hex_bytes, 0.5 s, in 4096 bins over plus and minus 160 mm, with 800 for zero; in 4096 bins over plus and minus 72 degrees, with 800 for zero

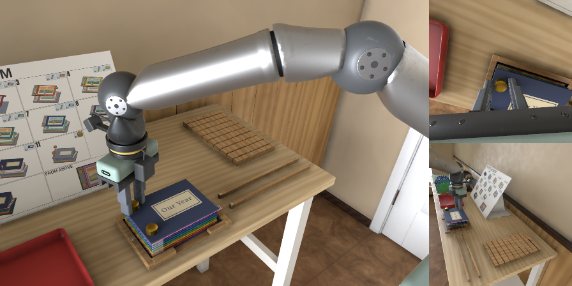R -131 466 510, 0 100 0, 48 0 87, 27. Camera 536, 3 53 84, 100 -6 0

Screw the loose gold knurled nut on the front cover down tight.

8008008008027FDBDFE47
